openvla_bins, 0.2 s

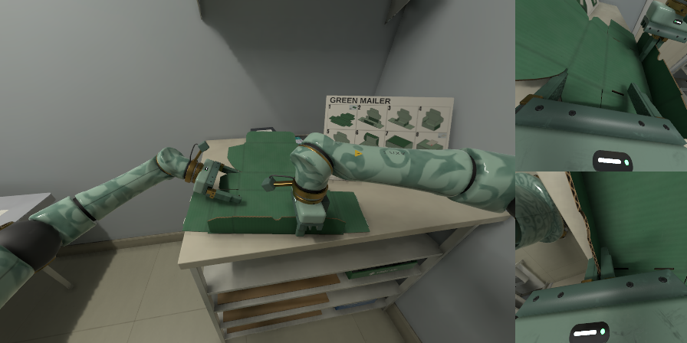R 106 147 432, 0 82 57, 1 -57 82, 3. L -57 45 527, 92 32 21, -1 57 -82, 104. Base. Head 6 34. Camera 1212, 0 -83 -56

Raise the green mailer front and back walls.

128 128 128 128 128 128 0 128 130 129 128 128 128 149 128 128 128 128 128
